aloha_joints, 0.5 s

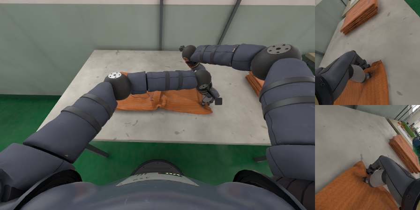R joints 97 20 -120 63 -105 83 -64, 675 -245 18, -1 3 -100, 35 -94 -3, 3, tips 15 35 125, 21 52 126, 4 53 126, -13 48 122, -28 49 109. L joints 79 -12 -91 71 70 -54 17, 457 -266 17, -1 3 -100, -35 94 3, 0, tips 14 -34 125, 21 -49 125, 3 -49 127, -13 -48 122, -28 -90 109. Torso joints 593. Base. Head 0 55. Camera 122 0 493, 57 0 -82, 0 -100 0
[1.376, -0.210, -1.586, 1.239, 1.215, -0.943, 0.297, 0.00, 0.014, -0.034, 0.125, 0.021, -0.049, 0.125, 0.003, -0.049, 0.127, -0.013, -0.048, 0.122, -0.028, -0.090, 0.109, 1.688, 0.351, -2.087, 1.106, -1.834, 1.443, -1.111, 0.03, 0.015, 0.035, 0.125, 0.021, 0.052, 0.126, 0.004, 0.053, 0.126, -0.013, 0.048, 0.122, -0.028, 0.049, 0.109, 0.593, 0.000, 0.000, 0.000, 0.001, 0.961]

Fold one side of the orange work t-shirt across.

[1.367, -0.206, -1.597, 1.240, 1.207, -0.933, 0.301, 0.00, 0.017, -0.053, 0.118, 0.020, -0.039, 0.122, 0.005, -0.042, 0.123, -0.013, -0.047, 0.121, -0.027, -0.090, 0.109, 1.677, 0.349, -2.087, 1.103, -1.838, 1.437, -1.106, 0.00, 0.017, 0.055, 0.118, 0.019, 0.040, 0.121, 0.005, 0.045, 0.122, -0.013, 0.048, 0.122, -0.028, 0.049, 0.109, 0.615, 0.000, 0.000, 0.000, -0.001, 0.960]
